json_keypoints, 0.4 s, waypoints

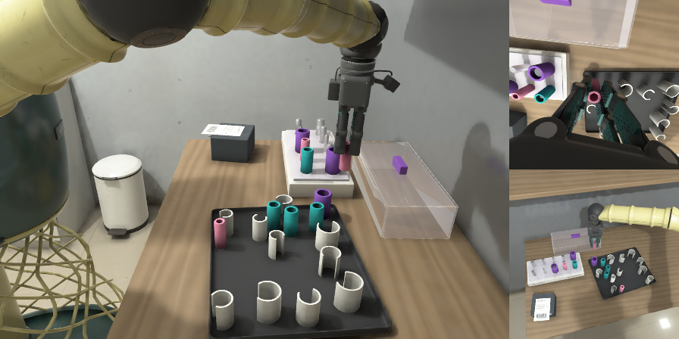R 807 -181 188, -1 0 -100, -37 -93 0, 19. Base. Camera 488 -894 526, 15 87 -47, 99 -17 0
{"arm": {"points": [807.4, -181.2, 308.3, 813.7, -162.6, 188.3, 799.3, -199.1, 188.3]}, "base": [0.0, 0.0, 0.000]}

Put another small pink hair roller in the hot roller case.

{"arm": {"points": [838.5, -20.0, 308.3, 843.6, -5.1, 188.3, 832.4, -33.4, 188.2]}}
